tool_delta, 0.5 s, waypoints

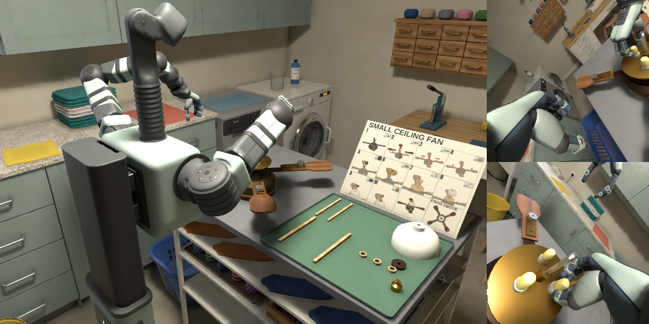R 52 547 1301, -3 100 -3, -73 0 68, 23, tips 13 21 105, 20 57 106, 5 57 105, -8 34 52. L -199 430 1368, 0 100 0, -59 0 -81, 48, tips 13 -9 104, 17 -70 106, 4 -70 105, -10 -71 103. Base. Camera 712, -1 42 91, 100 1 0

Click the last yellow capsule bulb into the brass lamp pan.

R499518481500500500499t500500500i500500500m500500500r500500503 L500500500500500500501t500500500i501500499m500499501r500500500 B500500500
